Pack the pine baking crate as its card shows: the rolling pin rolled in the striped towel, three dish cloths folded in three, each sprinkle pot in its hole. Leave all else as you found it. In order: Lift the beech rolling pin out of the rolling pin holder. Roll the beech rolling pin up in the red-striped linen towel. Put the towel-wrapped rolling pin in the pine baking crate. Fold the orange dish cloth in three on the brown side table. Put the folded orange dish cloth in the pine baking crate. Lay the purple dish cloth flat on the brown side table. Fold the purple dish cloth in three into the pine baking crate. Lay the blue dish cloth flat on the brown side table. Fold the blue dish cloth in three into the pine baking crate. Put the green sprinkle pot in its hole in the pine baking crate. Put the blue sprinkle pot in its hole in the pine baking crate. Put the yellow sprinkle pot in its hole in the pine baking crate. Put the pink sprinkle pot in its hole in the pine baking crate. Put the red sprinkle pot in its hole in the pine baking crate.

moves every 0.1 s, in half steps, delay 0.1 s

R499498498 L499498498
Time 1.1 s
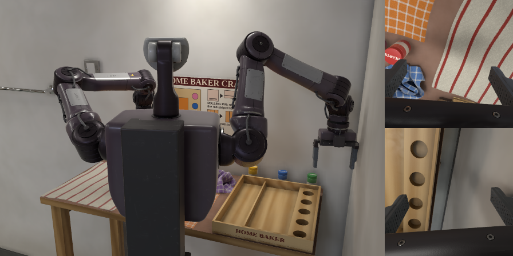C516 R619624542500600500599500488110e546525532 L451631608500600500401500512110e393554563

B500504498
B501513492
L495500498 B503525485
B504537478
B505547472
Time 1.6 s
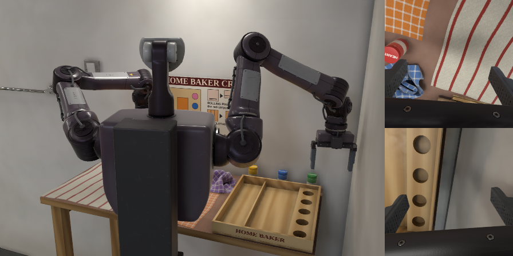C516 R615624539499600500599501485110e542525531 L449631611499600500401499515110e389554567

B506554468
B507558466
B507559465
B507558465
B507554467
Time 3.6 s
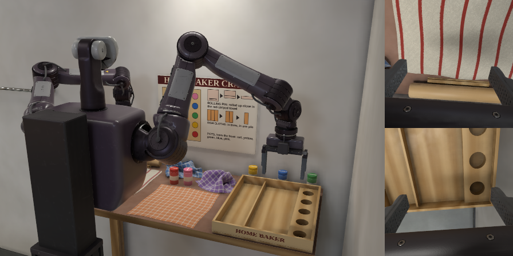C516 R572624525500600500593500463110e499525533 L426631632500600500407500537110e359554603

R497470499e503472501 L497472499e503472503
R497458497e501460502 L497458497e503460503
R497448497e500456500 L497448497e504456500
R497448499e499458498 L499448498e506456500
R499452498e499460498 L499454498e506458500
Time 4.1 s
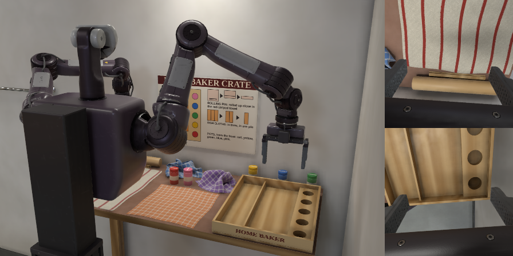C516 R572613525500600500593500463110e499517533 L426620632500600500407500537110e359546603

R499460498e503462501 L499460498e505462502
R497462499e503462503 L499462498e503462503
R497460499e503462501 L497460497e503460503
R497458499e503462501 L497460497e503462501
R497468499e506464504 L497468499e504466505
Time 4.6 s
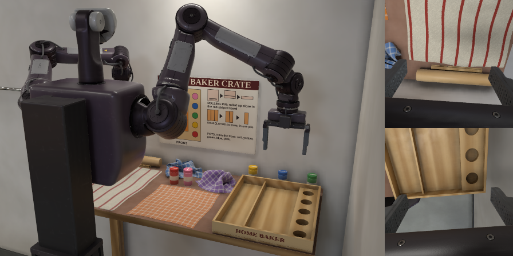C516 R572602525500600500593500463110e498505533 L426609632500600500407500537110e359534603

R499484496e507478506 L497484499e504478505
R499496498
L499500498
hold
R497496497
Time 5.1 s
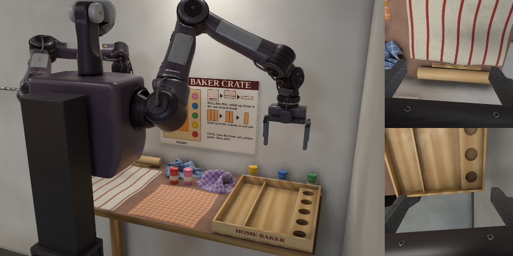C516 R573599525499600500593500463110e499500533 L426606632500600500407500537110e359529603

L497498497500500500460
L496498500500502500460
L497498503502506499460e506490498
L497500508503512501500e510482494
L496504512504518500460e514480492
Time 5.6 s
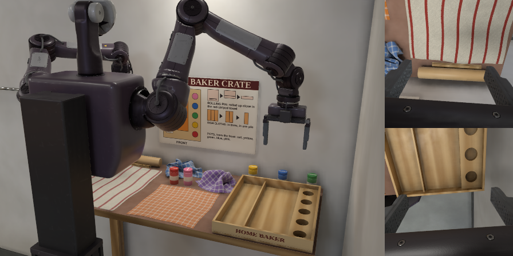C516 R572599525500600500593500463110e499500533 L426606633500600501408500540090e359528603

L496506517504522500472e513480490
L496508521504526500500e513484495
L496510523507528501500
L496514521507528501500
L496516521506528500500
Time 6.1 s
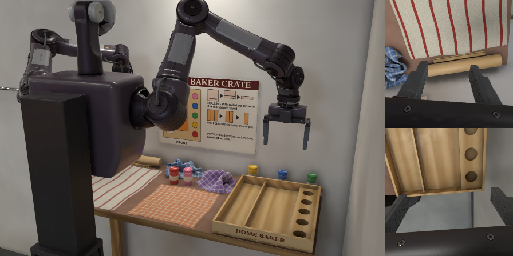C516 R572599525500600500593500463110e499500533 L426609638499600506420496560055e361524601

L496518521506528500500
L497520520507528501500
L497520520505528502500
L498522522505530502500
L499524520507528501500
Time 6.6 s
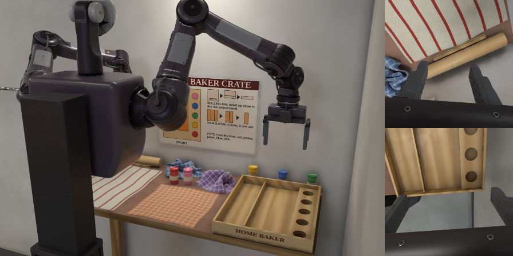C516 R572599525500600500593500463110e499500533 L425615645500599511440492580055e362525602

L499526520506528500500
L497526520506528500500e500522511
L497526520507528501500e497530514
L499528520507528501500e502528514
L501530519506528500500e501526513
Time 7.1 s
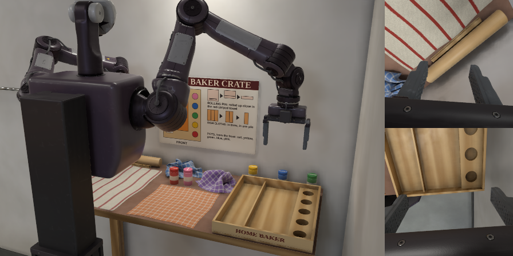C516 R572599525500600500593500463110e499500533 L426622651503599516464486592055e362530604

L501530519506528500500e499530513
L501530519507528501500e499534513
L501532519507528501500e504528511
L501532519505528502500
L500532517505528502500
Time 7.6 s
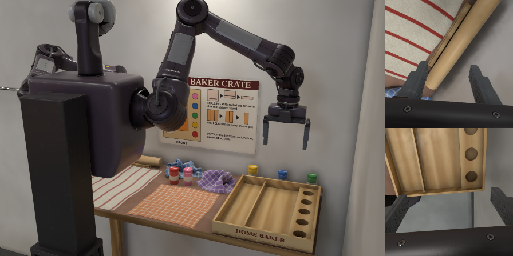C516 R572599525500600500593500463110e499500533 L427632657507598520491480598055e361538607

L502536516508528503500
L503540518508528503500
L503544518508528503500e509534512
L500548517509528505500e510542513
L500548515509524505500e511538511
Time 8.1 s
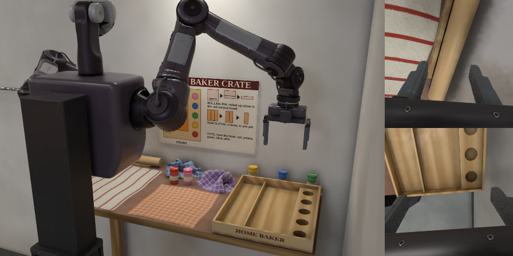C516 R572599525500600500593500463110e499500533 L428643663509597524519474595055e363543610

L502542514508522503500e510534509
L501532508505516502500e509528507
L500518504503510501500e506518504
L501508502
hold
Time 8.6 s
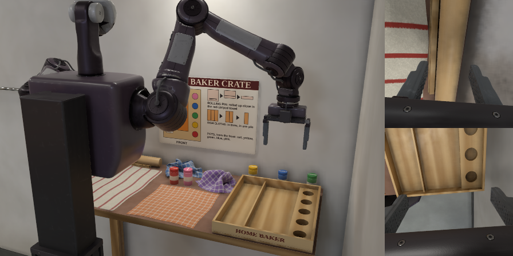C516 R572599525500600500593500463110e499500533 L429653666511596527535471589055e365551611

hold
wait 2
L497498497
L496496495
hold
hold
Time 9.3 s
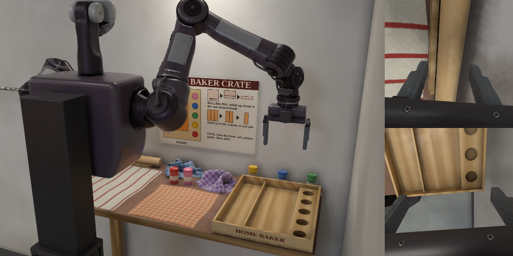C516 R572599525500600500593500463110e499500533 L428652666511596527535471589055e364551611

hold
L497500499
L497502499
L500504500
L500508500
L500508500
L498508501
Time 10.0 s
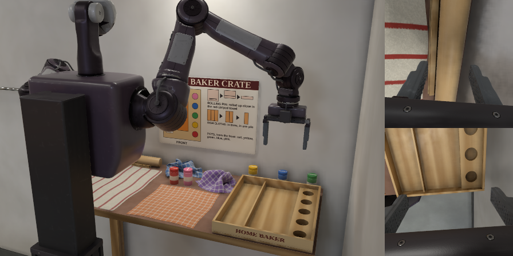C516 R572599525500600500593500463110e499500533 L429654666511596527534471589055e365552612

L499510503500502500500
L500510500
L500510500
L501508502
L501508502
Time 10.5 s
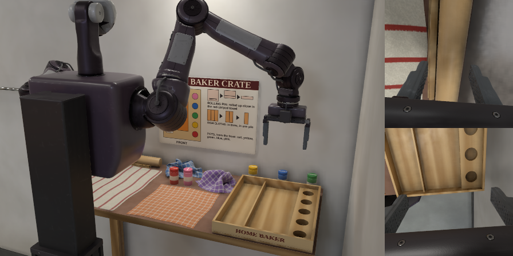C516 R572599525500600500593500463110e499500533 L429657667511596527535471589055e366554612

L498508501
L498510501
L498510501
L498508501
L501508502
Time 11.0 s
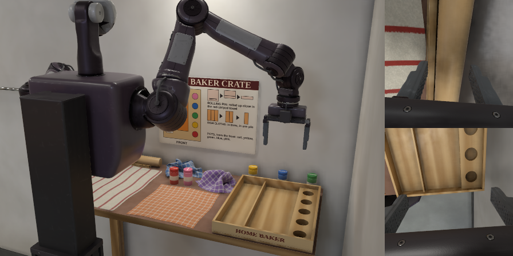C516 R572599525500600500593500463110e499500533 L429660668511596527535471589055e367556612

L501510502
L500510500
L500508500
L500508500
L498508501
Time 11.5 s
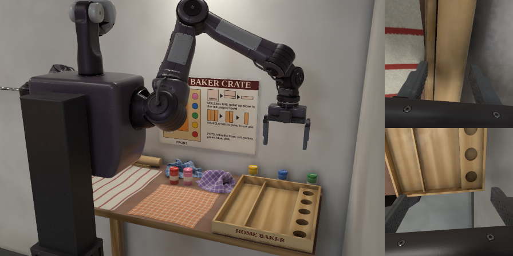C516 R572599525500600500593500463110e499500533 L430663668511596527535471589055e369558613

L499508503
L498506501
L499504498
hold
hold
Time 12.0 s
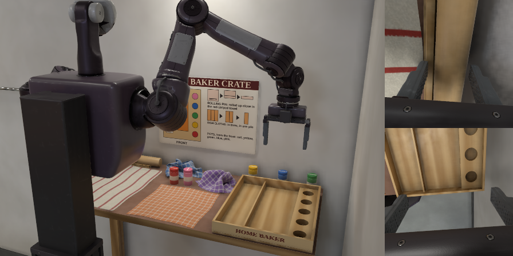C516 R572599525500600500593500463110e499500533 L430665669511596527535471589055e370559613

hold
L497498499502500499460
L497498499502500499460
L497498499500500500460
hold
L499498496500500500460
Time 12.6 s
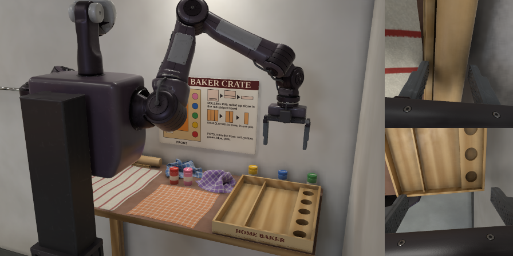C516 R572599525500600500593500463110e499500533 L430665669511596528535470589045e370559613

L499500496500500500490
L499500498500500500490
L499500498500500500490
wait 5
L499492496
L499484496
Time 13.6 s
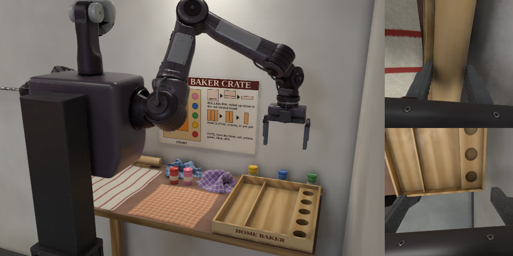C516 R572599525500600500593500463110e499500533 L430665669511596527535470589041e370559613

L498470494
L495464487e495476498
L490462476500500500500e488474496
L486468465e472488494
L482478455e458506493
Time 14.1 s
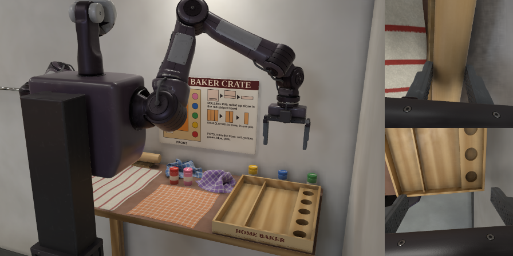C516 R572599525500600500593500463110e499500533 L429658666511596527535471589041e366554612

L479484448e460504492
L477492447496500501500e471496492
L480496450494500502500e478498494
L479500448494500502500e483496494
L481500447494500502500
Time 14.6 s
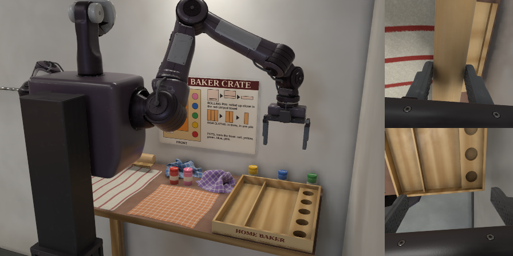C516 R572599525500600500593500463110e499500533 L423655653510596525535473590041e355554610

L479498448494500502500
L479498448493502503500
L478500446493502503500
L478500446494500502500
L478500446494500500500
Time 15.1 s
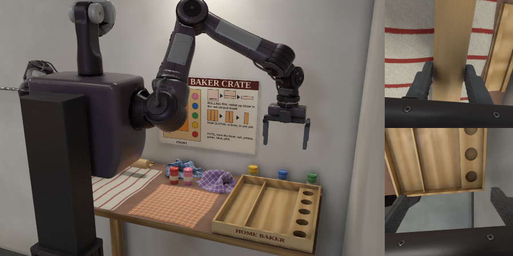C516 R572599525500600500593500463110e499500533 L418655639507598520537479591041e349553607

L479500448493500503500
L479502448493500503500e487496494
L481502447494502502500e489494494
L479502448494502502500
L479502448493500503500
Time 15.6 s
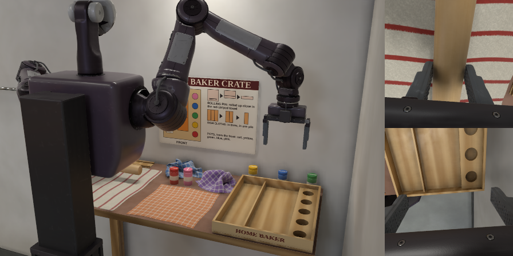C516 R572599525500600500593500463110e499500533 L412656624505599514538485591041e344553605

L479502448493500503500
L480504450494500502500
L482508451
L483512453498500501500e482524492
L484516459
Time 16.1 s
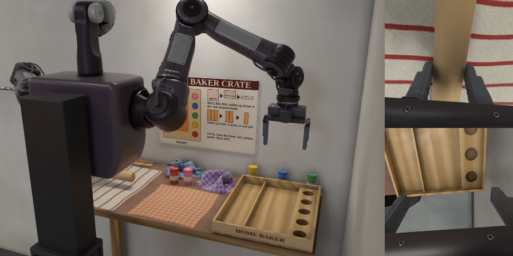C516 R572599525500600500593500463110e499500533 L406658611503600509538491592041e339555603

L487518467
L490512476
L493506483
hold
hold
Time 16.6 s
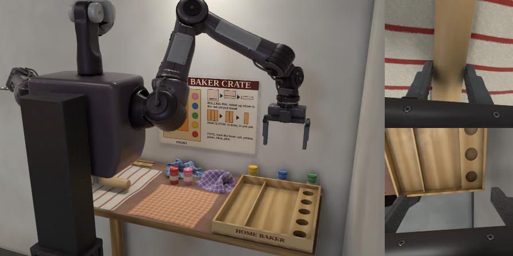C516 R572599525500600500593500463110e499500533 L403662603503600508538492592041e336559601

L499498498
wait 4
L499500498
hold
L499502498
L499504498
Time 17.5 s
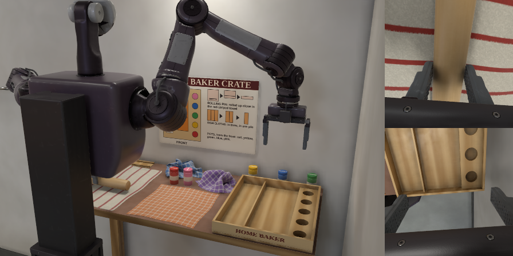C516 R572599525500600500593500463110e499500533 L403663603503600508538492592041e336559601

L499504498
L499504498
L499504498
L499504498
L499502498
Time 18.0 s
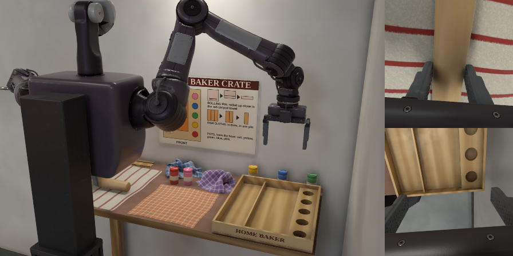C516 R572599525500600500593500463110e499500533 L403665603503600508538492592041e336560602

L499502498
L499502498
L499498498
hold
hold
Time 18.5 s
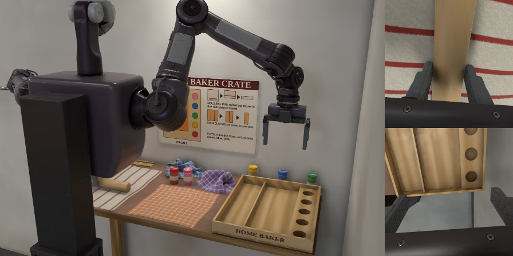C516 R572599525500600500593500463110e499500533 L403665603503600508538491592041e336561602

hold
hold
hold
L499498498500500500517
L499500498
L499500498502500499500
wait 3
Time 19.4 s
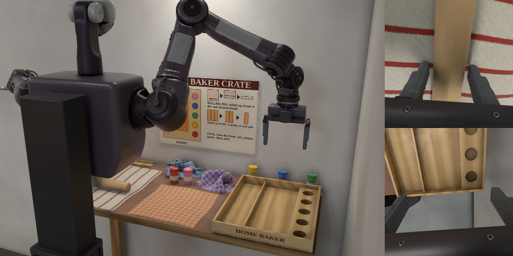C516 R572599525500600500593500463110e499500533 L404665603504600508538491592057e336561602

hold
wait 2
Re500494489
Re499486477
R499498496500500500460e500486474
R496498500500498500460e498494490 L497492499
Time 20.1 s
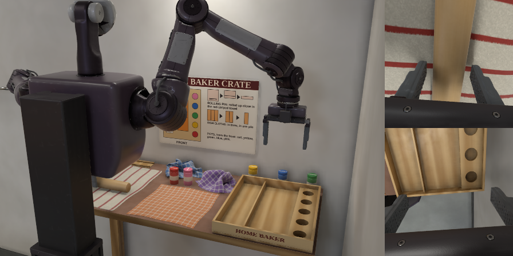C516 R572599525500600500593500463110e499498531 L404666603504600508538491592058e336561602

R491500504500498500460e492502507 L497484499
R481500512500496500460e486504514 L499472498
R474498517500494500460 L499462496
R469498519500492500466 L498460494
R466500522502490499500 L495464493498500501500
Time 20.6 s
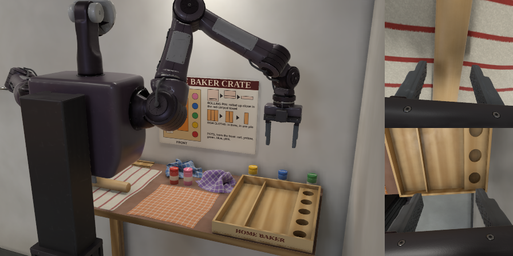C516 R569599528500600500594500466070e496498531 L403660603504600508538491592058e334558600

R465500525502488499500 L482472488494500502500
R463500526500488500500 L469480482493500503500
R465502527500488500500 L457484479494500502500
R465504527500488500500 L446486474494500502500
R467502524500488500500 L444490473493500505500
